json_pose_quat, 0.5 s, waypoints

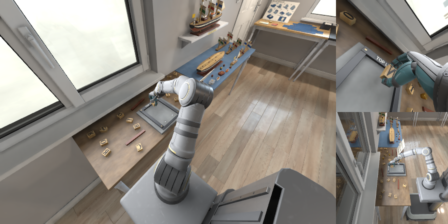R 474 -296 74, -2 1 -100, 98 -18 -2, 34, tips 13 16 105, 18 62 105, 4 62 105. Base. Head -48 50. Camera -9 100 698, 43 -48 -76, -75 -67 0
{"arm": {"position": [0.474, -0.296, 0.074], "rotation": [0.007, -0.768, -0.640, 0.004], "gripper": 0.034, "thumb": [0.013, 0.016, 0.105], "index": [0.018, 0.062, 0.105], "middle": [0.004, 0.062, 0.105]}, "base": [0.000, 0.000, 0.000], "head": [-0.843, 0.865]}

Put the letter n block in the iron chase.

{"arm": {"position": [0.463, -0.345, 0.076], "rotation": [0.000, -0.708, -0.706, -0.003], "gripper": 0.019, "thumb": [0.014, 0.025, 0.103], "index": [0.018, 0.057, 0.104], "middle": [0.004, 0.059, 0.104]}, "head": [-0.842, 0.864]}
